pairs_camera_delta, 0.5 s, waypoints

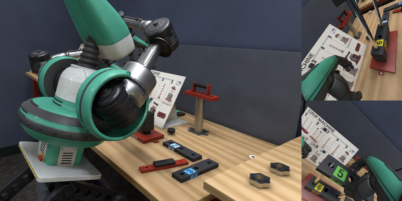R -57 -172 1196, 3 96 27, 80 -19 57, 42, tips 15 21 124, 23 78 125, 6 78 125, -10 43 56, -22 42 51. L -165 -72 1418, -2 97 25, -99 -6 14, 64, tips 16 -7 124, 23 -86 125, 6 -86 125, -10 -40 66, -22 -39 59. Base. Camera 483, 2 -97 -25

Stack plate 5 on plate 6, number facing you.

R: position x=-2 y=+48 z=+12 rotation rx=+0.1 ry=-0.1 rz=+0.4 grip=-15 thumb thumb_x=+4 thumb_y=+33 thumb_z=-11 index index_x=-2 index_y=-20 index_z=-4 middle middle_x=+0 middle_y=-18 middle_z=-5 ring ring_x=+0 ring_y=+0 ring_z=+0 little little_x=+1 little_y=-1 little_z=+1 | L: position x=+0 y=-2 z=-1 rotation rx=+0.2 ry=+0.0 rz=+0.1 thumb thumb_x=+0 thumb_y=+0 thumb_z=+0 index index_x=+0 index_y=-1 index_z=+0 middle middle_x=+0 middle_y=-1 middle_z=+0 ring ring_x=+0 ring_y=+0 ring_z=+0 little little_x=+1 little_y=+1 little_z=+0 | base forward=+0 left=+0 turn_left=+0.0
